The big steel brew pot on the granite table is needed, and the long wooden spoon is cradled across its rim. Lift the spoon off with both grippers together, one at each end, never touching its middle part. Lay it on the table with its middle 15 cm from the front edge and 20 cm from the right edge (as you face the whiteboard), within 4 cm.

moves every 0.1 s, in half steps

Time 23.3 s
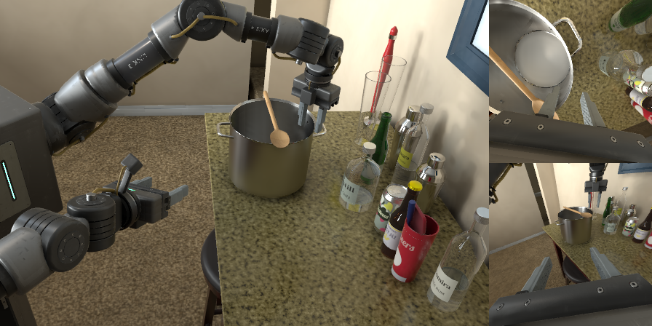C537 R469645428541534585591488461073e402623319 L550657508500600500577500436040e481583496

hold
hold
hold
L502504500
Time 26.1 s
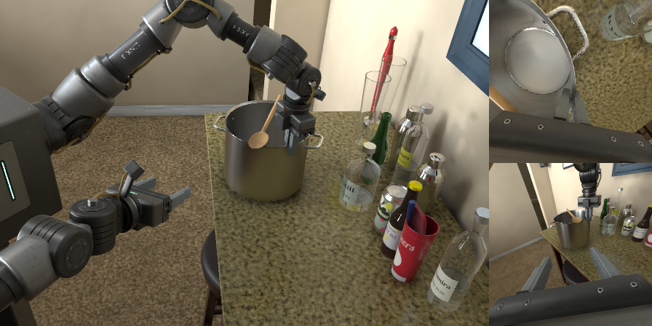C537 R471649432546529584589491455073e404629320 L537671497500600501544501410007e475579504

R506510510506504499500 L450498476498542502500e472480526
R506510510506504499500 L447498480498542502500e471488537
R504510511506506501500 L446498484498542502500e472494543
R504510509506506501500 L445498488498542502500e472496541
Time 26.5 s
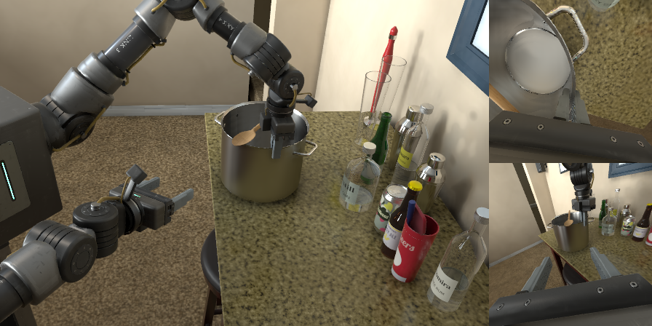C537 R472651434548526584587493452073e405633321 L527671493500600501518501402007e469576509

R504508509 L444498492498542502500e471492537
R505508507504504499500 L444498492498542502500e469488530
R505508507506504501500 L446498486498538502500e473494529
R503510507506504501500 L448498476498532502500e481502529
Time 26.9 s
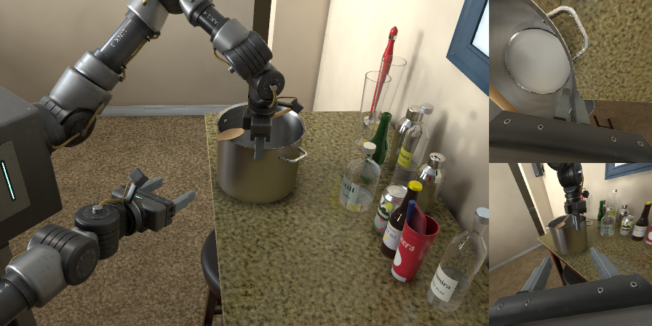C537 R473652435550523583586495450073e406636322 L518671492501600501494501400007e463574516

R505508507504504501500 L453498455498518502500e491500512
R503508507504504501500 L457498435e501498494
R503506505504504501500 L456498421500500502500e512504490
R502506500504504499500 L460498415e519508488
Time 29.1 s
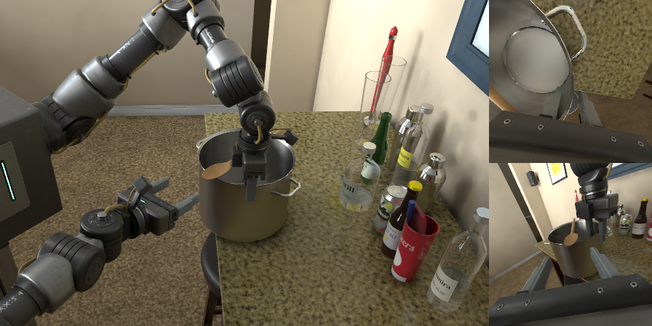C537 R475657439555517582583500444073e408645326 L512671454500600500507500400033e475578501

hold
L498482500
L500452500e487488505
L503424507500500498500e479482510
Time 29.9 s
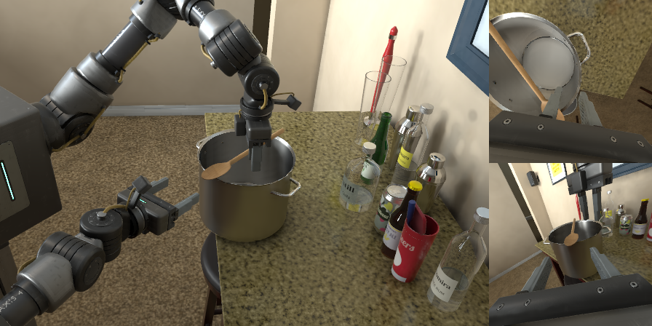C537 R475656439555517582583500444073e408645326 L514653461505600502516501401033e468572505

L535496584510464484500
R506500508 L538498588508464483500
R514502520500502500500 L536498588508464483500
R520506531 L536500588510464482500
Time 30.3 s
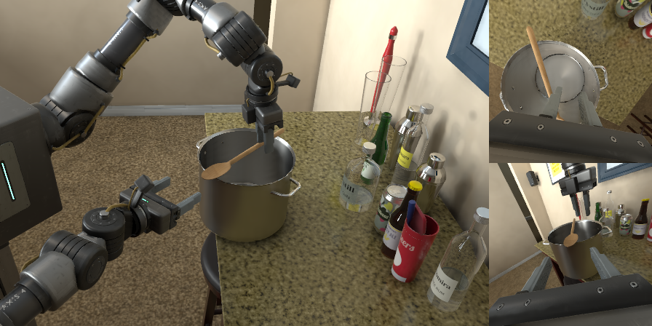C537 R476657441555517582583500444073e409645328 L521652478514599510540503408033e464573512

R524508538 L536500588510464482500e489502520
R527508537 L536500588510464482500e490502518
R525506534500502500500 L536498588508464481500e492500517
R522506532 L532498585508464483500e490494506
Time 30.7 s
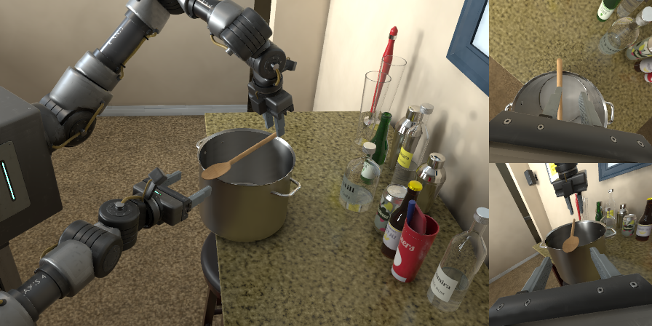C537 R481658448556518581582500443073e413646336 L528652496522595520562503422033e462574516

R519506527 L530500578508466483500e494494501
R516506522 L523510561507474487500
R512504519 L513524534506486493500
R509504514 L505528513
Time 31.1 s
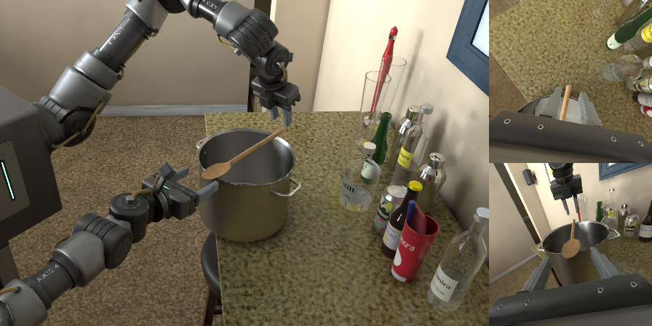C537 R485659453556518581582500443073e415647341 L532654509525593528575500434033e462574517

L502518502
hold
L497498497
R498498498
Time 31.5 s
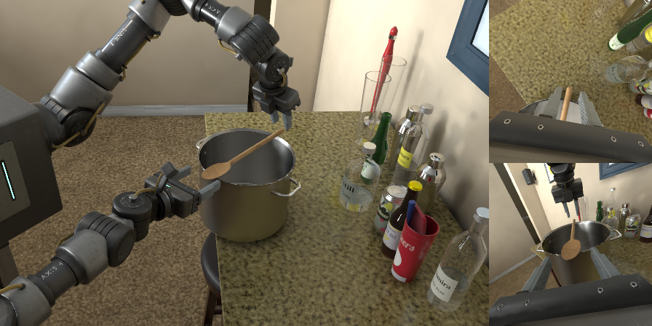C537 R485660454556518581582500443073e415647343 L532657509525592529575500434033e463575517

hold
hold
R506502510 L500516500
R512504519 L498532500
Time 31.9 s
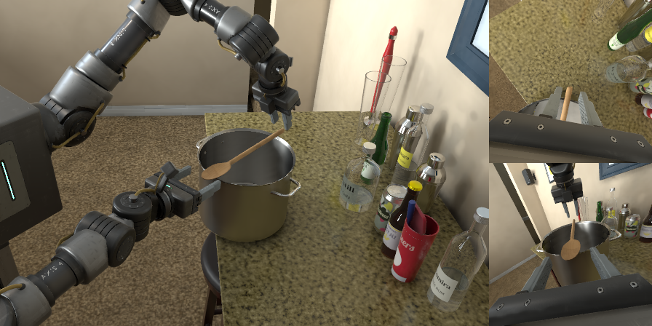C537 R486660455556518581582500443073e415647343 L532657509525592529575500434033e463576518

R517506524 L498538500
R519506527 L500530502500500500467
R518504522 L500516500
R512502519500500500489 L498506500
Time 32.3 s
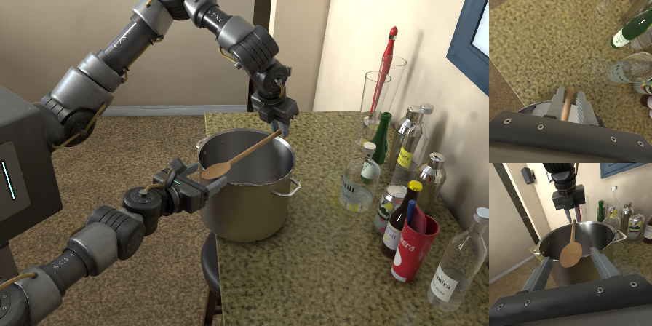C537 R489661460556518581582500443073e417647349 L532664509525592529575500434017e466578519

R510502512
R506502512
R505500507
hold
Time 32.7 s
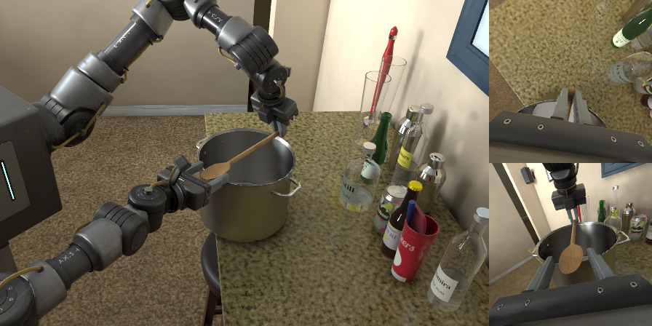C537 R491661462556518581582500443062e418647352 L532664509525592529575500434012e466579519

hold
R498500500500500500476
hold
hold
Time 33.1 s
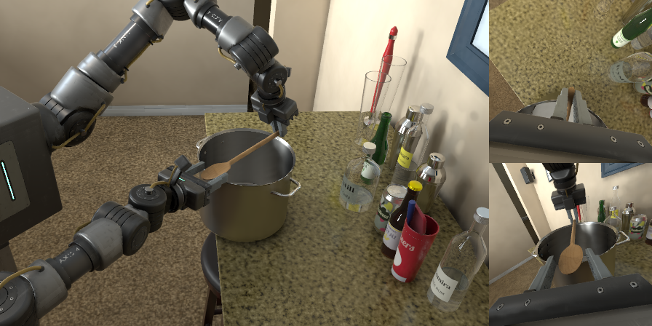C537 R491661462556518581582500443057e418647353 L532663509525592529575500434012e466579519

hold
hold
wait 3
R500480498 L500482498
R500460498 L500462498
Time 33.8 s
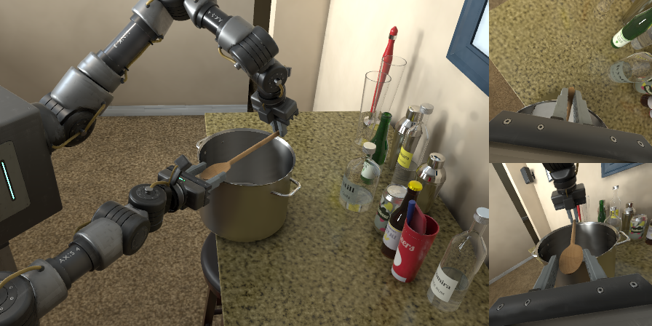C537 R491660462556518581582500443047e418647352 L532663509525592529575500434012e465578519

R501440494 L501438494
R501434488500502498500 L505430487500502498500
R507442471500510498500 L522442456500510498500
R512464454500518498500 L539464427500518500500
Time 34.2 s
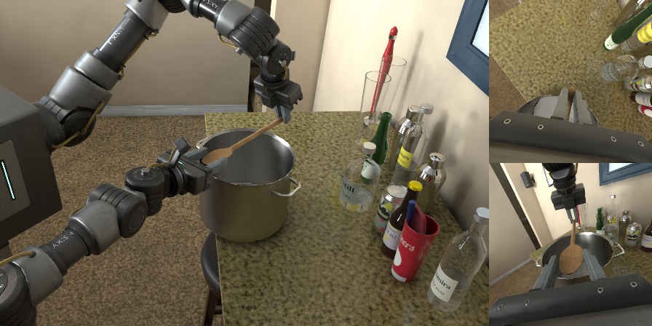C537 R491650461557518580581500442047e418639351 L533652507526592528574500433012e463573514

R519486441500522500500 L554488404502522500500
R523498435500524500500 L559500394502524500500e543506426
R523502435500522500500 L557504394500524498500e546518432
R522502439500522500500 L554502395498524498500e545524436
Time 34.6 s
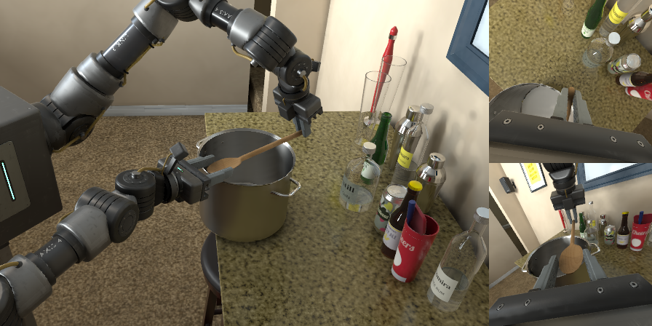C537 R496647448571518568569500428047e416638344 L545649486529592524562501422012e471573499

R521504441500522500500 L552502397498524498500e542524430
R523504442500522500500 L552504395498526500500e537524424
R526506440500522498500 L550506394500524498500e537530424
R526508440500522500500 L551508393500524498500e536536422
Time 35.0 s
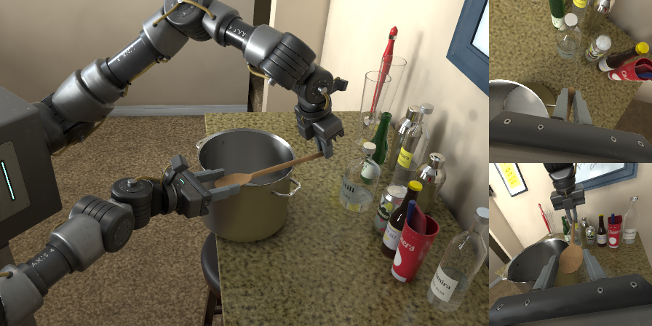C537 R501648436581518555556500417047e415639340 L556650466533592519548500412012e480578484

R524522448500522500500 L546522397500524498500e540548431
R522540456500520500500 L541538407498524500500e544564442
R517570469500512500500 L529570437498516500500e541566470
R513596480500504500500 L516596467e536560494
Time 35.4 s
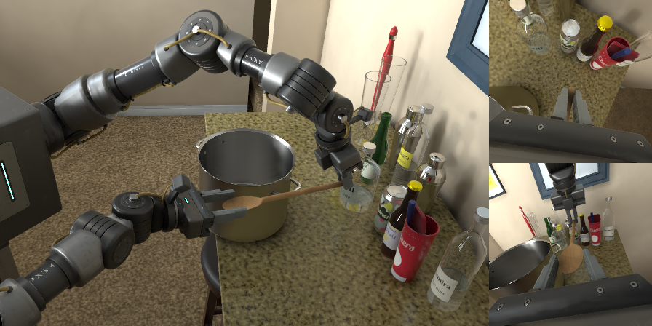C537 R506656426588518543544500410047e414644338 L565658448536592514535500406012e488590472

R506612493 L505610489
R500614498 L498612498
R498614502 L496612501
R498612502 L496610501
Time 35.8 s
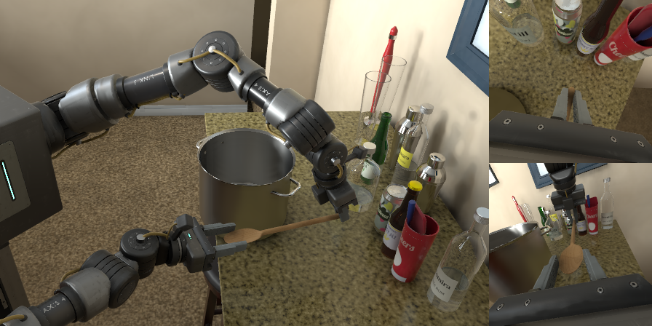C537 R506678425588518543544500410047e412658339 L566680446537592513534500406012e494600474

R498604502 L498604502
R499596506 L497596503
R499582512 L497582512
R496570518 L496568518
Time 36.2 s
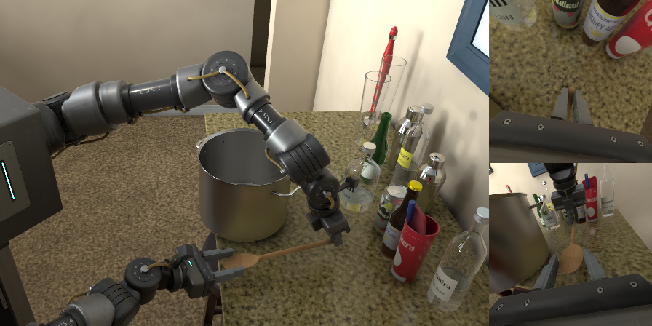C537 R506698426588517543544501410047e410670344 L565700447537592513534500406012e497610475

R496554518 L496554518
R496546516 L496544516e504516499
R498534508 L498532508e501502488
R500524502 L498522502e500498484
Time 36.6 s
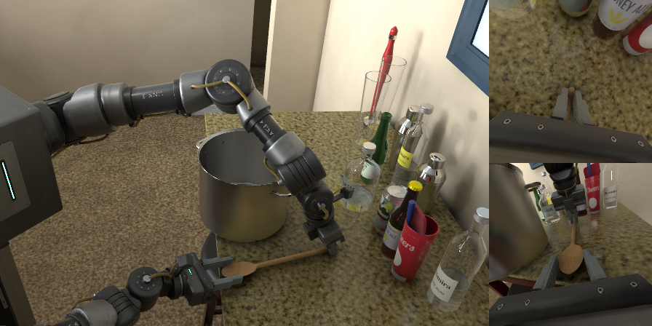C537 R506707429588517543544500410047e409676349 L565710450536592513534499406012e498614475

R498512500 L498512500
hold
hold
hold
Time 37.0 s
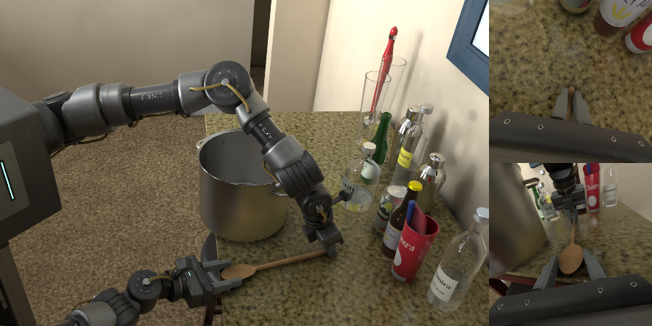C537 R506709429589517543543500410047e409677349 L565711450537592513534499406012e498614474

hold
L500500500500500500500
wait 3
R500502500500500500526 L500500500500500500521
hold
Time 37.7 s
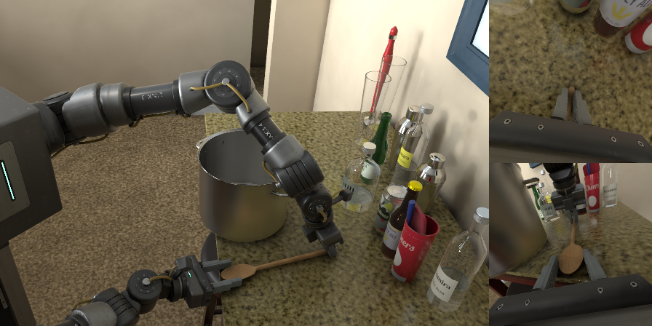C537 R506709429589517543543500410049e409677349 L565711450537592513534499406015e498614474

hold
hold
hold
hold
R493496496 L500492498
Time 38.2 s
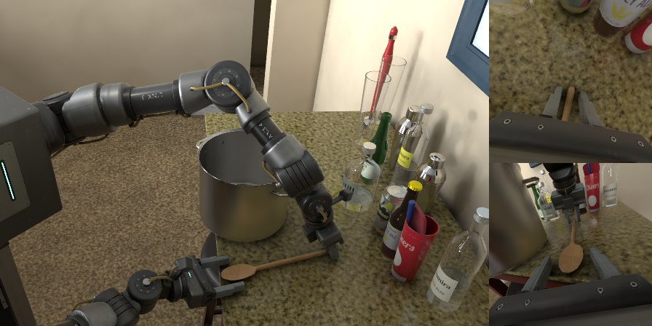C537 R506709429589517543543500410073e409678349 L565711450537592513534499406032e498614474

R472492488 L501470494502500500500
R450484476 L501442488
R432472466 L499418479
R424456463 L497402477
